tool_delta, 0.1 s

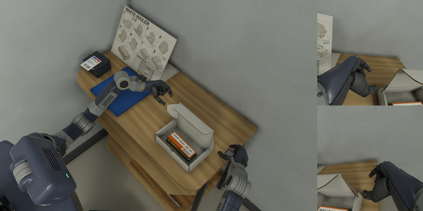R 283 1015 521, -37 67 65, 87 0 50, 28, tips 15 17 125, 15 76 126, 6 43 74, -10 40 66, -22 39 59. L 39 1013 794, 61 66 -44, -59 0 -81, 28, tips 15 -17 125, 15 -76 126, 6 -44 74, -10 -41 66, -21 -39 60. Base. Camera 2019, 0 80 60, 100 0 0

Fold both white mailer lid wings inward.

R500500500t500500500i500500500m500500499r500500500l501500500 L499500501500500500499t500501500i500501500m500500500r500500500l500500500 B500500500
